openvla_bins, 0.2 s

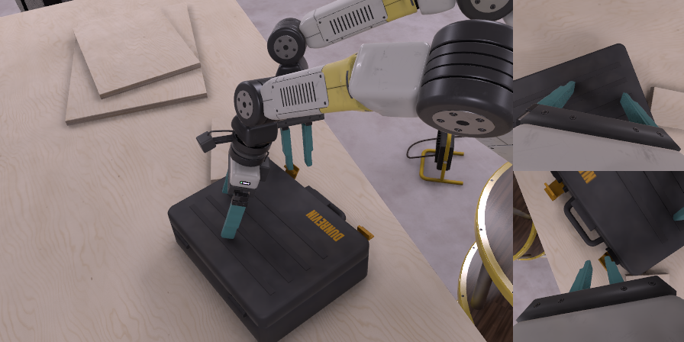R 90 -21 1128, 11 86 50, -97 20 -12, 30. L -53 74 1014, -25 71 66, -3 -69 73, 103. Camera 843, -10 -73 -67

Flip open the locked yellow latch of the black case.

133 132 136 128 128 128 70 128 128 128 129 128 128 246
